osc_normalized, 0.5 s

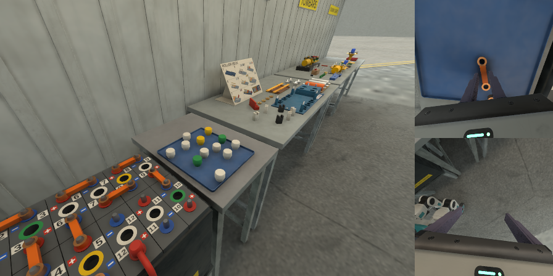R 302 -527 208, 0 0 -100, 0 -100 0, 128. L 220 672 36, 0 0 -100, 82 -58 0, 29. Base. Camera 158 -12 465, 83 -11 -54, -13 -99 0

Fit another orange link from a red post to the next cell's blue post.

[0.000, 0.000, 0.000, 0.000, 0.000, 0.000, -1.00, 0.002, -0.002, -0.082, 0.007, -0.001, 0.000, 0.99, 0.000, 0.000, 0.000]
